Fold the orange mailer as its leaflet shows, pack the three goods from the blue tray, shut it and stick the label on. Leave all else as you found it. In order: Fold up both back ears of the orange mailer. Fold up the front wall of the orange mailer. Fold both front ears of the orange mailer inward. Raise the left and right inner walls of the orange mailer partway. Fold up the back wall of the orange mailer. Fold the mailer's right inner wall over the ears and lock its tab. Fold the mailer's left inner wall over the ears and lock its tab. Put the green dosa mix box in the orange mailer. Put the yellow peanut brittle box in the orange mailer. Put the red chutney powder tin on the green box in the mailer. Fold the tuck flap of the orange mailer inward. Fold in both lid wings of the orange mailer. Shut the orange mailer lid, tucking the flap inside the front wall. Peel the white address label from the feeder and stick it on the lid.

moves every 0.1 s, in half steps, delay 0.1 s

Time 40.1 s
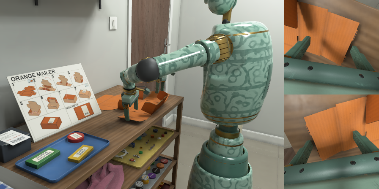C517 R534622660492597478464477410099e603546696 L494623557509597522464523410099e511545483

L502512502
R500504498
hold
hold
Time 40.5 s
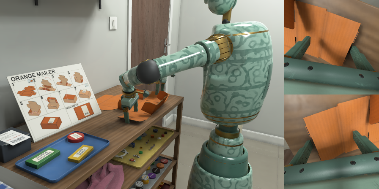C517 R534625660491597478464476410099e604548695 L494626558509597522464524410099e512547482

R497496492 L505496509
R494492485498500502487 L508492515502500500487
R494472485493500503500e501486504 L506472515506500499500
R496452485487500506483e511478510 L506452513513500496485
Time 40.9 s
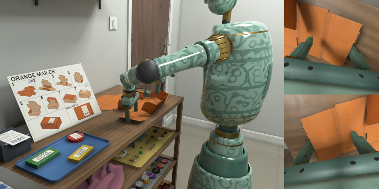C517 R533624659491597478464476410088e604548695 L494624559509597523464524410087e511547483

R495442481485500506500 L508442515515502494500
R494442483487500504487 L508442515513502494487
R491444480 L508442517508500497500
R489446476496500501490 L511444522504500499490e493474505
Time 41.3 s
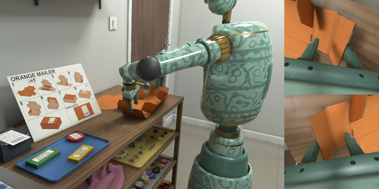C517 R532612656488594469464467413060e606543697 L495613562512594531464533413060e512543480

R488450470 L514452528
R488456468500500500483 L516456533498500500483
R490470474507500497500 L512470526493500503500
R492482483513500494483 L508480515487500504483
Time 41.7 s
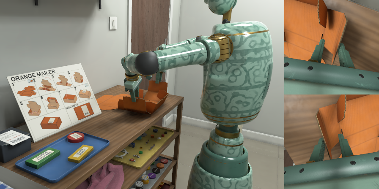C517 R530602650488594469464467413034e603539697 L498603568512594531464533413034e510539482

R495488489517498492500 L505488509483500506500
R497488492519500493483 L505488509481500507483
R497488492519500493500 L505488509481500507500
R496490485517500492500 L506490513483500508500
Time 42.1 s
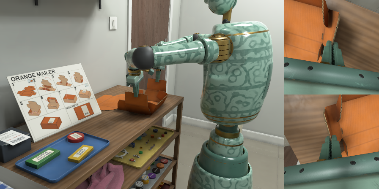C517 R529599648493598481463480409002e597535695 L499600570508598519463520409002e507535489

R490488474515500494500 L510488526485500508500
R485482462515500494500 L517482539485502508500
R480482453517500492500 L522482548485502508500
R478486452517500492500 L522486548483500508500
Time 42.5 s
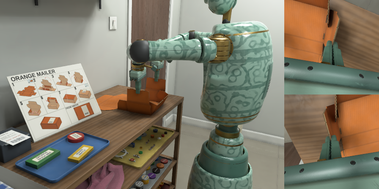C517 R527596642497600494463493407002e588530690 L501597576503600506463507407002e504531500

R479490451520500491500 L523492548480502509500
R484496457515500492500 L520496543485502508500
R497500492496500501500e496496497 L505498509504502501500
R512502526474502510510 L490502470525502492510
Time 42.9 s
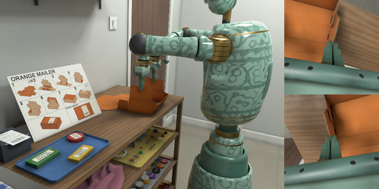C517 R523595633503600507463507407002e575525679 L504596585498600493463493407002e502526517

R523504550464502515505 L481504449538502485505
R527508554462502515515 L478506444539502483517
R526516558464500515500 L474514442536500485500e531536379
R526518560466500513512 L474516440532500486529
